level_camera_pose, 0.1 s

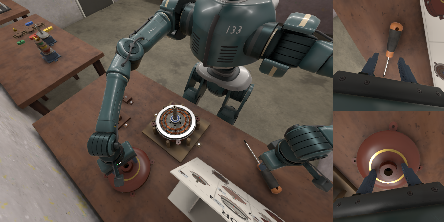R -200 577 157, -1 100 0, -81 -1 -59, 64. L 304 547 142, 11 99 5, -96 12 -25, 50. Base. Camera 623, -7 82 57, 100 8 0
R450644289499600500419499441064 L576637286511599505404512475050 B500500500

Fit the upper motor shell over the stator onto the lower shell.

R450644289500600499419500441024
